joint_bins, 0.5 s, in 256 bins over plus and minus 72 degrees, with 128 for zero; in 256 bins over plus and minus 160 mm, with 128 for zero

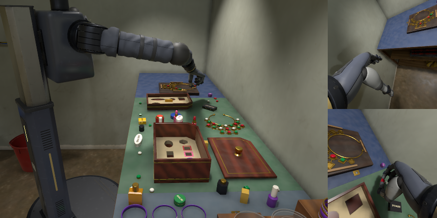R joints 78 34 -94 73 49 -51 58, 708 -206 863, 5 -1 -100, 100 -5 5, 2, tips 18 34 106, 19 57 108, 7 45 63, -10 42 56, -22 42 51. L joints -5 66 38 129 72 -96 23, 397 414 1063, 0 0 -100, -100 0 0, 96, tips 15 12 123, 21 -106 124, 4 -106 125, -13 -107 122, -28 -104 102. Torso joints 685. Base. Camera -351 -1050 1290, 63 67 -39, 73 -68 2

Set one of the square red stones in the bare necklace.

123 102 127 115 122 129 131 0 128 128 128 128 128 128 128 128 128 128 128 128 128 128 128 128 128 128 128 128 128 128 255 128 128 128 128 128 128 128 128 128 128 128 128 128 128 128 128 128 128 128
